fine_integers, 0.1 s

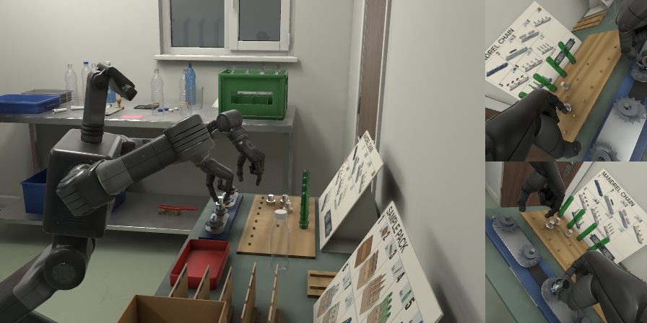R 435 2 936, -1 -1 -100, 100 9 -1, 6, tips 17 33 124, 16 62 125, 7 45 62, -10 43 56, -22 42 51. L 554 165 938, -1 0 -100, -73 68 1, 38, tips 15 -7 124, 15 -77 125, 7 -43 74, -10 -41 66, -22 -39 59. Base. Camera 310 -1473 1475, 13 95 -27, 99 -13 1
43471,236,93641,21223,23161,-145,567,1693,3268,12402,1586,6178,12517,660,4493,6214,-1047,4331,5625,-2202,4167,5087,55351,16495,93837,12450,-28787,-91,3797,1519,-730,12433,1524,-7730,12548,658,-4323,7394,-975,-4070,6551,-2154,-3941,5924,0,0,0

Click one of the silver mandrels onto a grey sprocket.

43532,153,94010,21222,23132,-98,0,1667,5026,11793,1833,4470,11910,657,4499,6212,-1067,4355,5618,-2146,4105,5097,56951,15619,93699,11720,-29171,-52,2546,1519,-1930,12433,1523,-7441,12545,659,-4317,7332,-976,-4072,6567,-2121,-3930,5867,-6,9,-2
